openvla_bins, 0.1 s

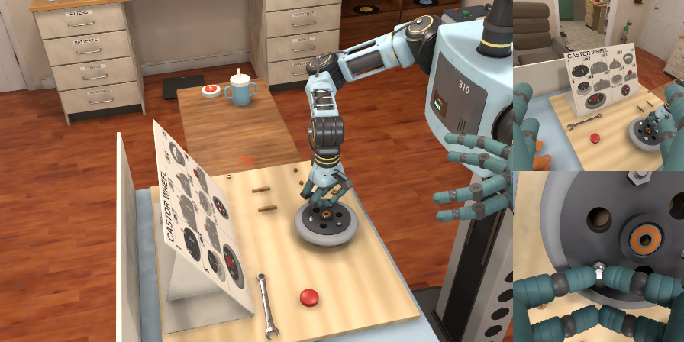R 175 82 1320, 5 79 61, -84 37 -40, 3, tips 19 -9 109, 19 10 109, -19 6 108, -19 -6 108. L 289 7 775, -87 1 49, 36 -67 65, 112, tips 19 66 131, 19 -66 131, -19 -66 131, -19 66 131. Base. Camera 942, -4 -79 -62

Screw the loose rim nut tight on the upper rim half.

129 128 128 128 140 137 0 128 128 128 128 128 128 128 128 128 128 128 128 128 128 128 128 128 128 255 128 128 128 128 128 128 128 128 128 128 128 128 128 128 128
